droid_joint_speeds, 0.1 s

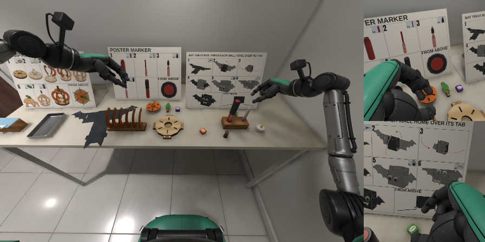R joints 30 34 9 98 52 -77 25, 590 -327 160, 18 54 -83, 97 -24 5, 21, tips 15 22 125, 15 73 126, 6 43 74, -10 40 66, -21 39 60. L joints 108 74 -93 107 99 -46 43, 552 217 258, 1 -58 -82, -100 0 -2, 16, tips 15 -31 124, 24 -62 126, 6 -62 125, -10 -40 66, -21 -39 60. Torso joints 237. Base. Head 0 40. Camera 143 0 487, 68 0 -74, 0 -100 0

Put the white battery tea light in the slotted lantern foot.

[-0.73, 0.04, 0.59, 0.64, -0.26, 0.01, 0.47, 0.64, 0.000, 0.000, 0.000, 0.000, 0.000, 0.000, 0.000, 0.000, 0.000, 0.000, 0.000, 0.000, 0.000, 0.000, 0.000, 0.00, 0.00, 0.00, -0.01, 0.01, 0.00, -0.01, 0.84, 0.000, 0.000, 0.000, 0.000, 0.000, 0.000, 0.000, 0.000, 0.000, 0.000, 0.000, 0.000, 0.000, 0.000, 0.000, 0.000, 0.000, 0.000, 0.00, 0.00, 0.00]
